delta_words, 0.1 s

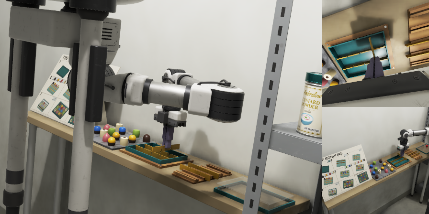R 66 382 1484, 0 100 0, 67 0 -74, 2. Camera 440, 2 17 99, 99 -12 0

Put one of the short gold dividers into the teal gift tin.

R left 1 down 7 away 2 ccw 2 close 2
